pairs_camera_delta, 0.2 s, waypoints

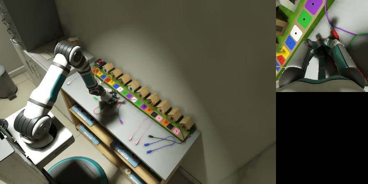R -188 51 1487, 43 30 85, -72 68 13, 11, tips 0 -13 147, 13 -4 147, 9 10 147, -9 10 147, -13 -4 147. Base. Camera 1203, 6 -64 -77

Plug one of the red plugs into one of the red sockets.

position x=+0 y=+0 z=+0 grip=-2 thumb thumb_x=+0 thumb_y=+0 thumb_z=+0 index index_x=+0 index_y=+0 index_z=+0 middle middle_x=-4 middle_y=+0 middle_z=-1 ring ring_x=+4 ring_y=+0 ring_z=-1 little little_x=+0 little_y=+1 little_z=+0
